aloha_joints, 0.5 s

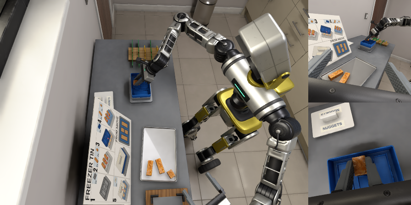R joints 71 76 -80 123 -131 72 72, 461 -348 99, 54 -18 -82, -32 -95 -1, 24. L joints 24 41 7 87 123 -90 111, 452 261 220, 16 -99 -7, -99 -15 -8, 110. Torso joints 427. Base. Camera 701 256 1028, -26 -42 -87, -91 40 8
[0.412, 0.714, 0.119, 1.526, 2.153, -1.578, 1.944, 1.00, 1.239, 1.331, -1.388, 2.146, -2.286, 1.258, 1.250, 0.22, 0.427, 0.000, 0.000, 0.000]

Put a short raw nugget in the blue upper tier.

[0.412, 0.714, 0.119, 1.526, 2.152, -1.578, 1.943, 1.00, 1.220, 1.316, -1.472, 2.120, -2.363, 1.191, 1.301, 0.35, 0.427, 0.000, 0.000, 0.000]
